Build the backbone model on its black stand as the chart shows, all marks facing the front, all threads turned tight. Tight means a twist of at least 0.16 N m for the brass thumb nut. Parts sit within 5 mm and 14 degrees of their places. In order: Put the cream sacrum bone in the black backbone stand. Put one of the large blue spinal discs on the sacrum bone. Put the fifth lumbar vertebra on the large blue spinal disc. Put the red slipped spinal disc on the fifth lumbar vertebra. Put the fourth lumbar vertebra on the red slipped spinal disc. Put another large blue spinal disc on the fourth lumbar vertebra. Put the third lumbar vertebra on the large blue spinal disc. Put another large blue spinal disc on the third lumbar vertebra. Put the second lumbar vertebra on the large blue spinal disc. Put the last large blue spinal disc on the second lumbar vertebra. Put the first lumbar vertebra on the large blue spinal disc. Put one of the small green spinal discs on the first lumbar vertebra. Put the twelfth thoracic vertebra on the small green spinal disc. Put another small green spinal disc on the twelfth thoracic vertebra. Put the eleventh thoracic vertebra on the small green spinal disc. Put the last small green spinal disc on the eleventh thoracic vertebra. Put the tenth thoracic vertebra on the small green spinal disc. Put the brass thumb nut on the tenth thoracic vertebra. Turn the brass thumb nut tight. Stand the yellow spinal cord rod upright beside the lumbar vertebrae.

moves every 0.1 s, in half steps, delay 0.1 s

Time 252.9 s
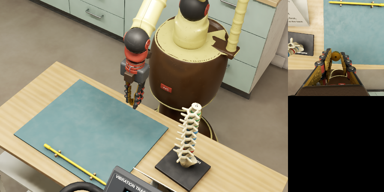C545 R508779526499600500413500548024e550664613

R566410471501496498500
R569412471501494498500
R571416472
R575418470499496497500
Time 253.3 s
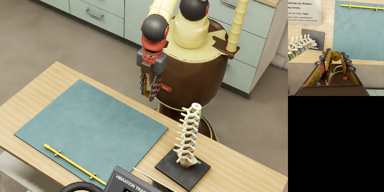C545 R520764521499600500411499546024e554662615

R583432468499496497500
R591444463500494500500
R597464461500494500500
R599478457
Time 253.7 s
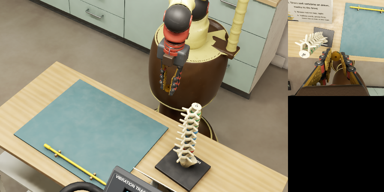C545 R537750514499600500410500543024e559661614

R593496463499496497500
R580506469
R552514482
R526518493498498499500
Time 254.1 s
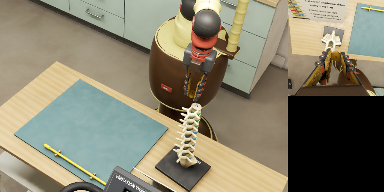C545 R556748505499600501408499540024e564662609

R507512500
R501502503
hold
hold
